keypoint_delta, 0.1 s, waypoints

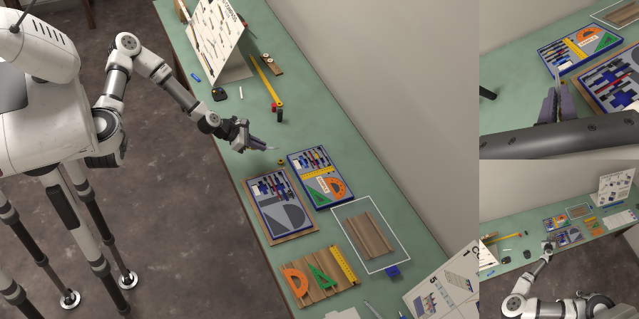R 63 1310 1115, 82 57 0, 0 0 -100, 8. Base. Camera 2186, -1 78 63, 100 1 0

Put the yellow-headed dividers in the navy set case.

R534496499492498405472498419 B500500500
